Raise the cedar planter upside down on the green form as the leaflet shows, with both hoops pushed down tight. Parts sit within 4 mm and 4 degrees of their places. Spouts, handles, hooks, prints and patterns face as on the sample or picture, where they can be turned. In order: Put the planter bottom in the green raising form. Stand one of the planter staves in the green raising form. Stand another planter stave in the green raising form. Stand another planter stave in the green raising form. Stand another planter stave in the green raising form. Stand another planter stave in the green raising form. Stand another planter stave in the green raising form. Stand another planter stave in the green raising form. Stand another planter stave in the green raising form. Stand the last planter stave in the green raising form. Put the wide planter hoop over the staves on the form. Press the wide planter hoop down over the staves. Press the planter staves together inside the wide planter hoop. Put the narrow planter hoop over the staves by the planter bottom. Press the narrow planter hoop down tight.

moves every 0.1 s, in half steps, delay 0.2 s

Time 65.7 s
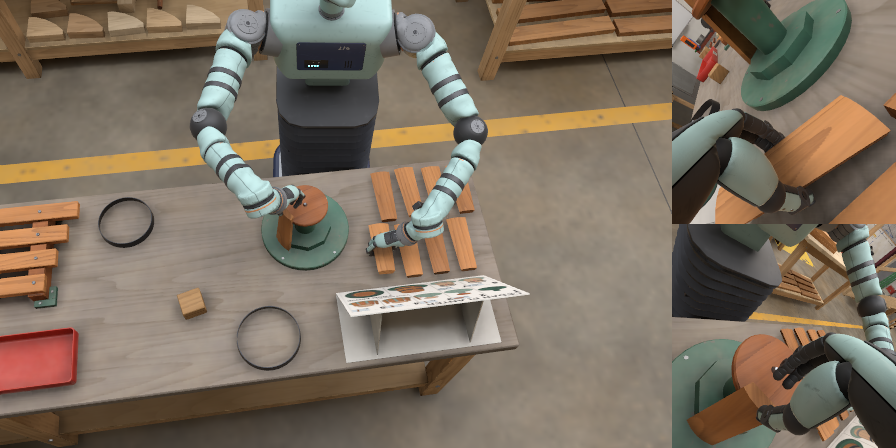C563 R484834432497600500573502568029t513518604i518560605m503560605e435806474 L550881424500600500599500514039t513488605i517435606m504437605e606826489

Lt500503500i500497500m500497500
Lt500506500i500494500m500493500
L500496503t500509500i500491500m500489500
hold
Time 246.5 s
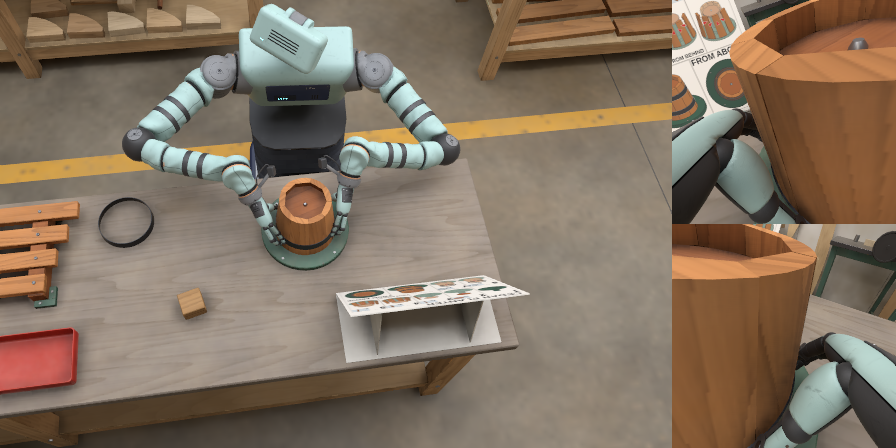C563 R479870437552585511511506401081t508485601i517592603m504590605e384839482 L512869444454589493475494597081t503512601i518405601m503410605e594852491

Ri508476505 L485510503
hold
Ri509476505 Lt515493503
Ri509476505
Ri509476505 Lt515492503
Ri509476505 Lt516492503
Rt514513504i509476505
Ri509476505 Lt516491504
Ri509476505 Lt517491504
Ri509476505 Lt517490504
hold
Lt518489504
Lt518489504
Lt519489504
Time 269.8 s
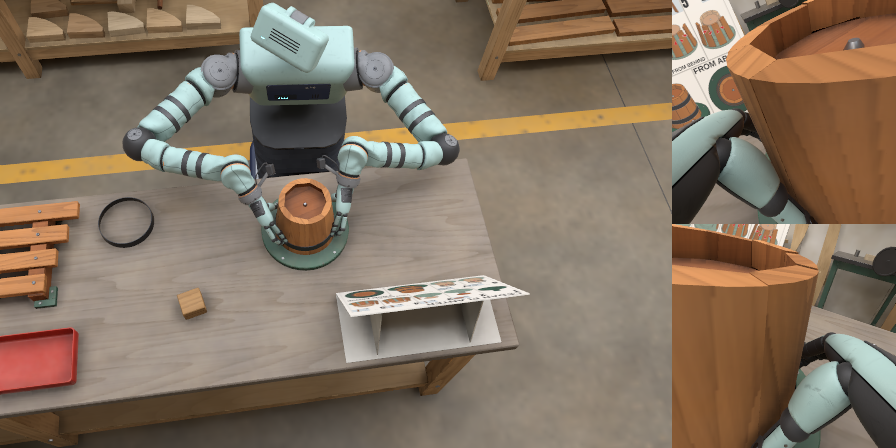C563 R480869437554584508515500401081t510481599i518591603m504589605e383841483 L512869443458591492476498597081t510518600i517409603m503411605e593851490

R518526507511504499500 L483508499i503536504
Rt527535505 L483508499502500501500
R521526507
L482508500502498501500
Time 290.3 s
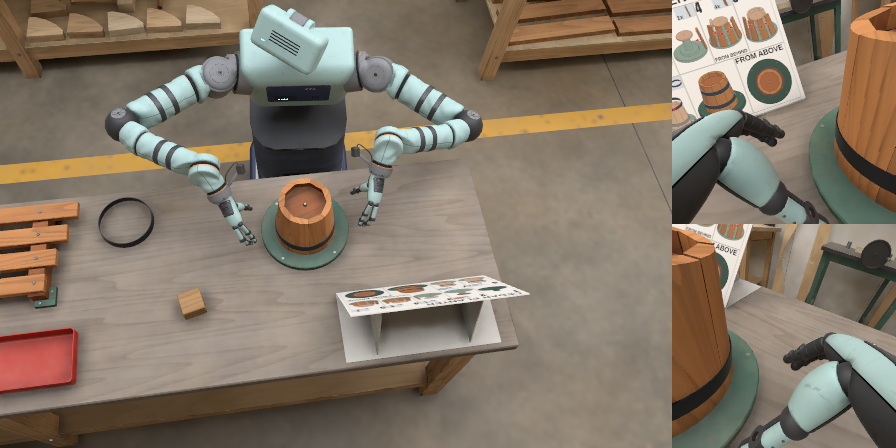C563 R459864434550586510514503401081t513490603i517588605m504589605e372835493 L532864449451586490475497597081t513510603i518412604m503411605e610848508

R558500493497478500500 L442500504498480499500
R550500499497484500500 L449500502498486499500
R541498507498492499500 L460500498500492500500
R534498512500496500500 L467500496
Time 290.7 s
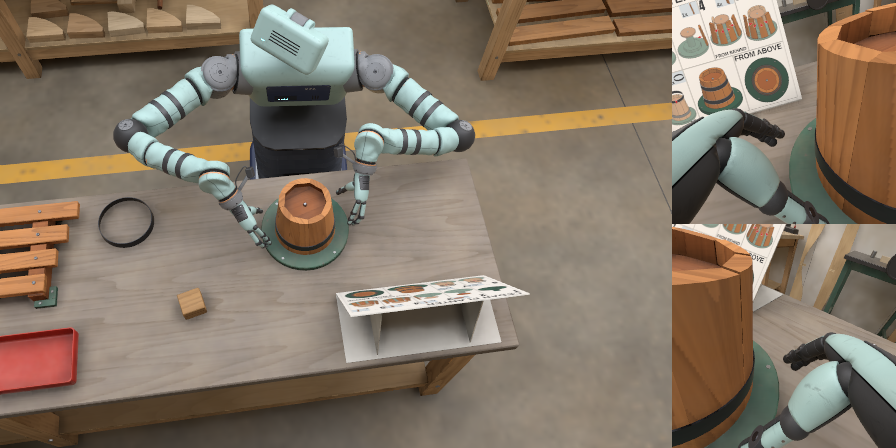C563 R471865432547587516529502404081t513490603i517588605m504589605e380838485 L520865449453587483462498593081t513511603i518412604m503411605e600847496

R528500513 L474500494
R524500512 L477498494
R524498512 L477498494
R530496514 L469496490
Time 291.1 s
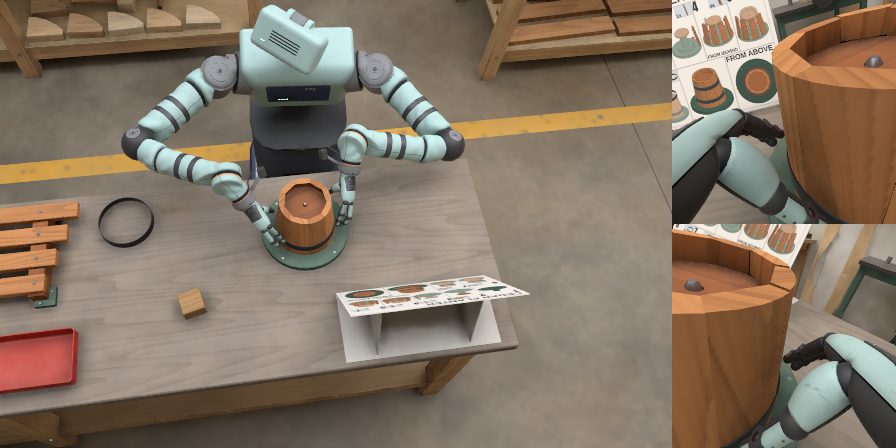C563 R478865434547587517531502405081t513490603i517588605m504589605e384839482 L513866448454587482460498592081t513511603i518412604m503411605e594847490

R537496518i502500500 L463498488
R529498516 L472500493t507495502i503505502
R520500514t512505503i506494503 L480502499t513493504i505508504
Rt516506504i508493504 L483502499t517492505i506510505m503504502
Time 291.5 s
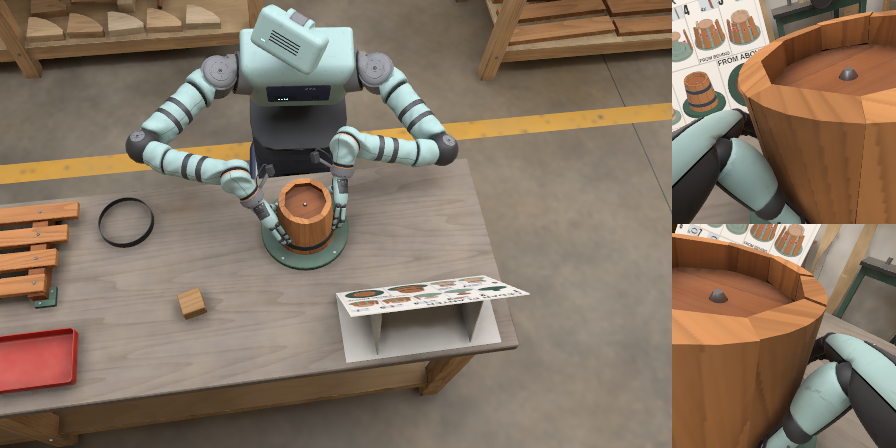C563 R482865435546587516530502405081t502486600i511594601m502590605e387839480 L509865445454587481459498591081t501516599i512404601m501408604e590846487

Rt518507504i509492504 Lt519490505i507512505
Rt520509505i509490504 Lt521488506i508513506m504506502
Rt522511505i510488505 Lt523486506i508515506
Rt524513506i510487506 Lt524484507i509516507m504507502
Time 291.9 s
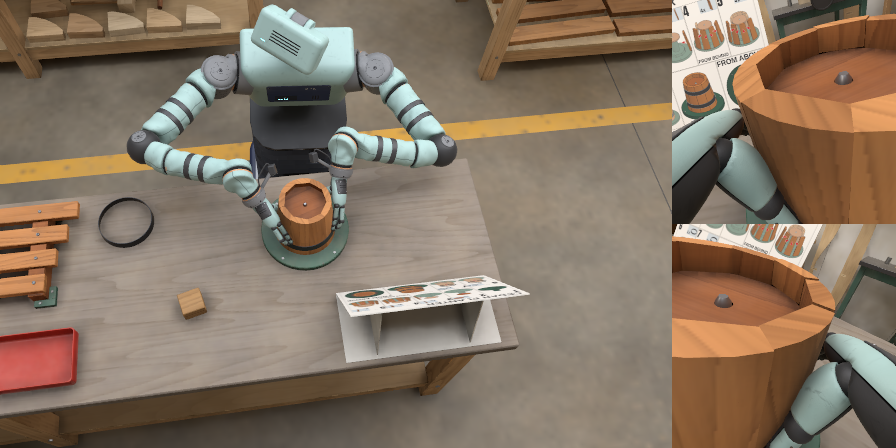C563 R483865435547587516530502405081t502484599i512595601m502591605e387839480 L509865445454587481459498591081t502518599i512404601m502407604e590846487

Rt526514506i510485506m502497501 L484504500498502499500t526482507i509518507m504508502
Rt527515506i509483507m502497501 L483508502496500499500t527480507i509519507
Rt528518506i509481507 L482510500494500498500t527477507i509520507m502508502
Rt528520506i509480507 L479512501493502496500t527474507i509521506m501508501
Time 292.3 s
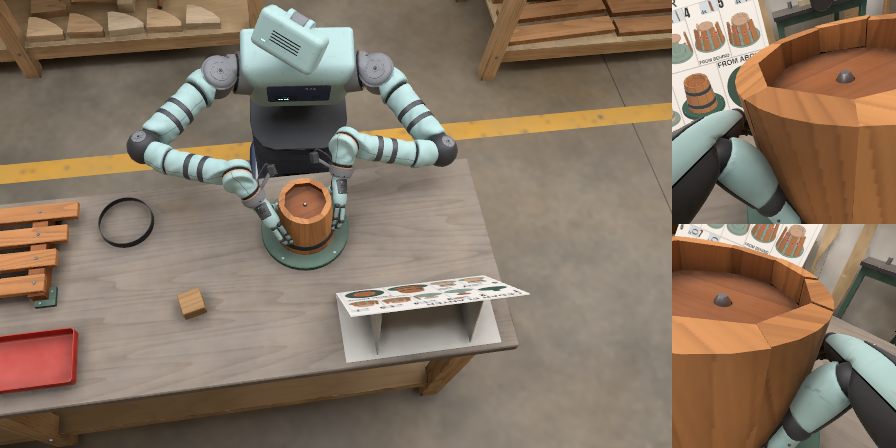C563 R482865435547587517530502405081t504483599i515596601m503591605e386839480 L509865445454586479459500591081t506520598i514405601m504408605e591847488

Rt529522506i509478507m501497500 Lt527472507i509522507
Rt529524505i509477507 Lt526469507i509523507
Rt530525505i508475507m501497500 Lt526467507i509525507m500508501
Rt531527505i508474507 Lt526466507i508526507
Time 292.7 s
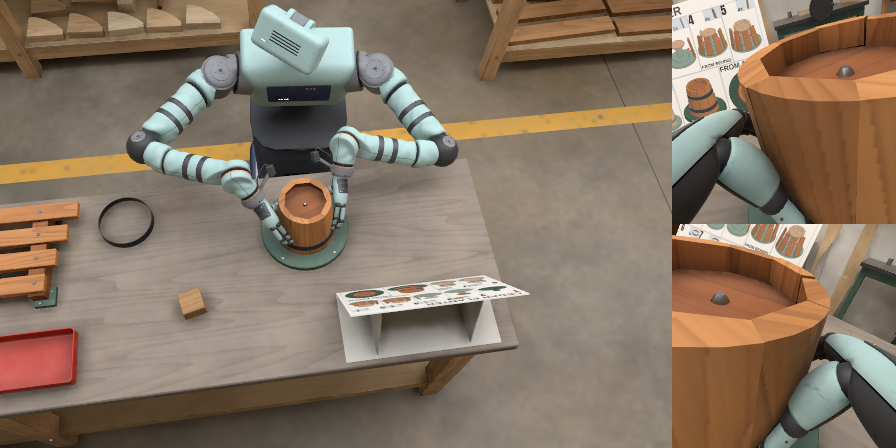C563 R482865435547587517531502405081t507482600i517595601m504590605e386839480 L510866445454586477460504592081t510521598i516405602m505409605e591848488

Rt531528505i508473507 Li508527507
Rt532531504i508472507 Lt526465506i508528507m499508501
Rt532532504i507471507m500497501 L477508499t526464506i508529507
R517500514t532533504i507470507 L482510500t527464506i508530507
R514500514i507468507 L486510501i508532507
Ri506467507 L485508503m498507502
R517498514m499498500
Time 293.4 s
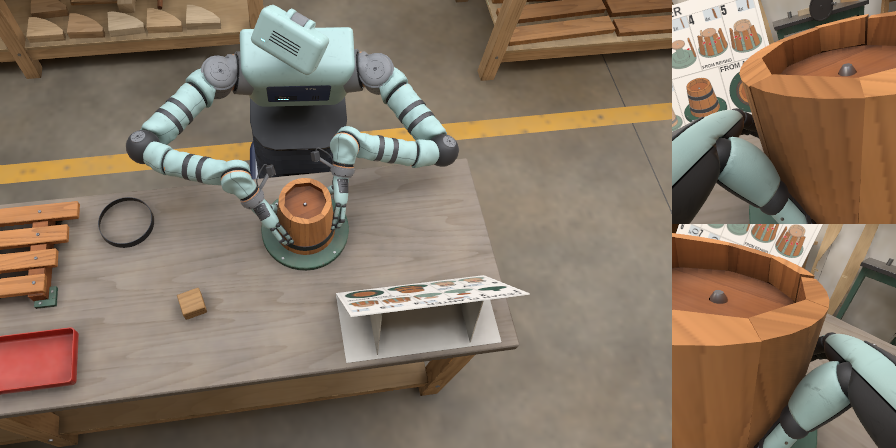C563 R481865435546587517531502405081t510483600i519595602m504589605e386839480 L510866446455586477461504592081t512520599i518406602m505411605e592848489

Ri504467507m499499500 Lt523464506m499504501
Ri504467507 Lt522464506
Li504532506m501502500
Ri503467507m499500500 Lt521464506m501501500
Rm499501500 Lm501500500
R516498516t529533504i503466506 L480508502497498497500t520464506i503532506
Rm500501500 L483510502m501500500
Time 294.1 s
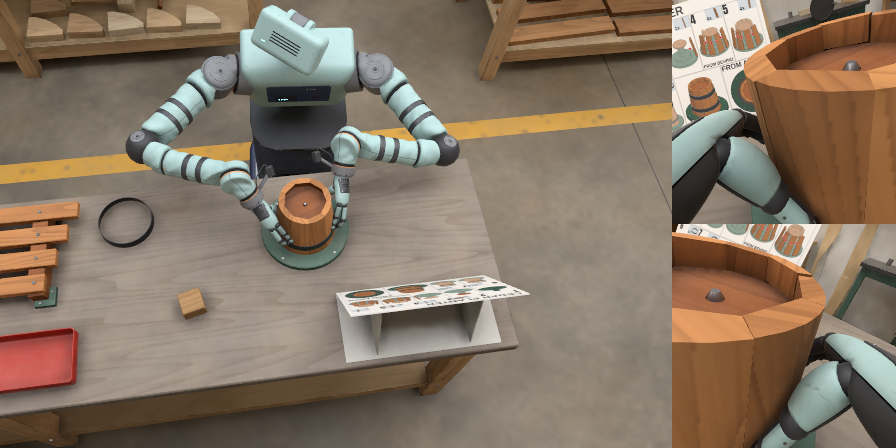C563 R481865435546587517531502405081t511482600i519594602m503588605e386839480 L511866446455586477460504592081t514521599i520407603m503413606e592848489

Rm501501500 L483512502494500498500t519464507m501499500
R516498516501500498500i502466506 L483512502493498496500i503532506
Rt527533504i502465506 Lt517463507m501498500
Lt515463507i502532506m500498499
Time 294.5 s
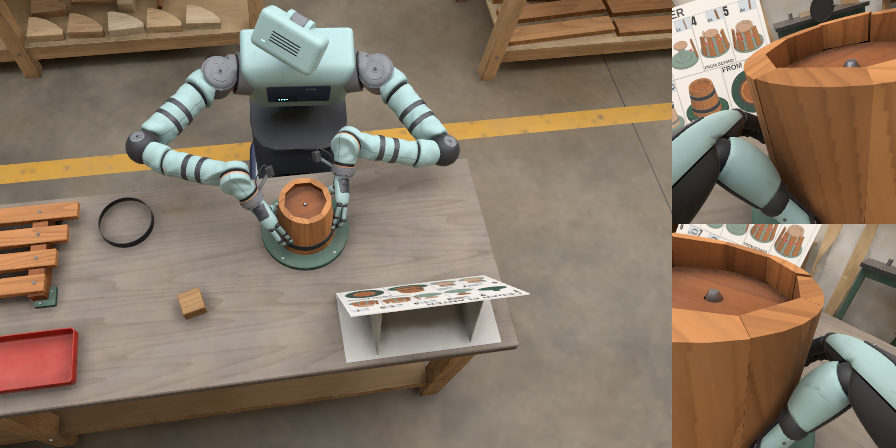C563 R481865434547587516531501405081t511482600i519593603m503589605e386839480 L511866446455586475461506592081t516521599i520407603m503413606e592848489

Ri502465506
Lt514463507
Ri501464505 Lt513463507i502533506
Rt526534505 Li501533506
Ri501464505 L482514500t512463507
L483514502493498496500t512464508
R516500516i502463505 L483516502t512464508i502534506
Rt525533505 L482518500491498495500t510464508
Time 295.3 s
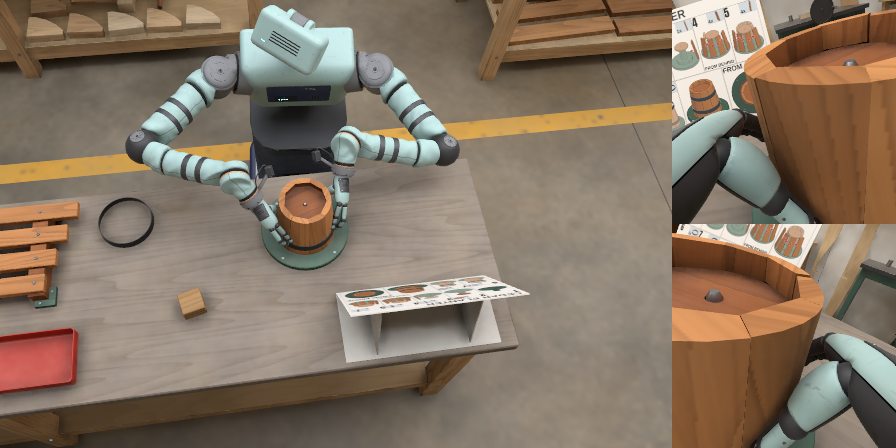C563 R481865435547587516531501405081t511482600i518592603m504589605e386839480 L511866446455586475460506592081t515521599i518407603m504411605e592848489

L482520500
L482520500494498495500t509463508
Lt508463508i503533505
Lt507463508
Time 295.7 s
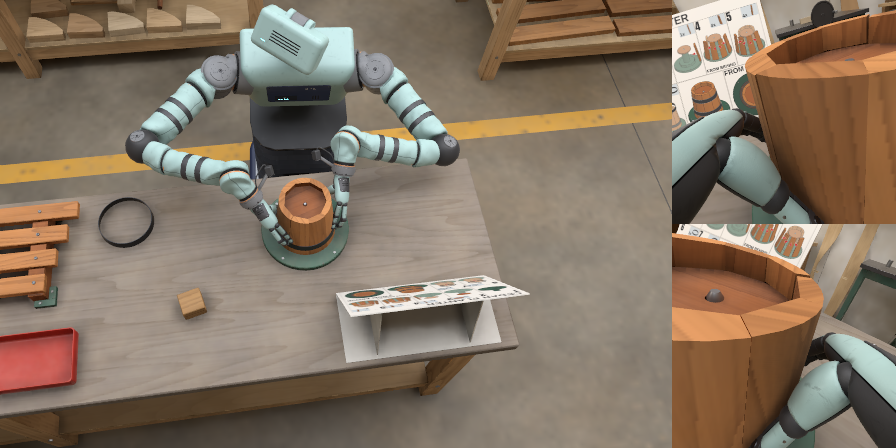C563 R481865435547587516531501405081t511483600i518592603m504589605e386839480 L511866446456585473460508591081t516521599i518408603m504411605e592849489

Rt524533505 Lt506463508i503534505
hold
Lt505463508
Lt505463508
R514500514 L484520500492498494500t504463508
Rt523533505 L484520500491496495500
L484520500491494495500t503462509
R515500513 L486522501489494494500t503462509
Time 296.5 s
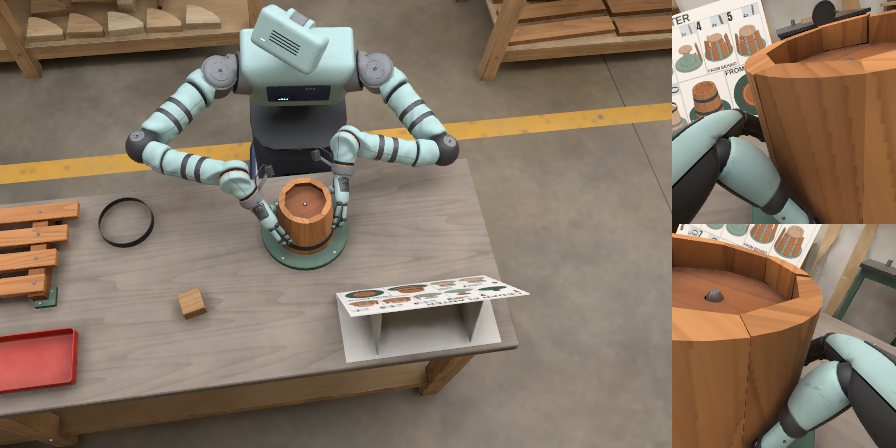C563 R481865435547587516531501405081t512483601i518592603m504589605e386839480 L511866446456585472459509591081t515521599i518409603m504411605e592849489

Lt502462509
Ri502462505 L486520499492498494500
Ri502462504
Rt522531504 Lt503463508
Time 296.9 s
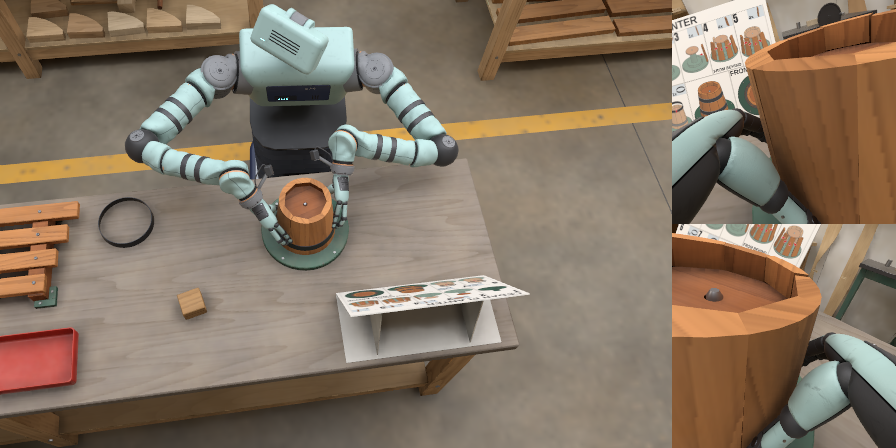C563 R481865435547587516531501405081t512484601i518592603m504589605e386839480 L511867446457585469457511590081t513520599i518409604m504411605e591849489

hold
hold
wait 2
R512500510i502463504 L490514500500500497500
R504500508 L497508503506500499500
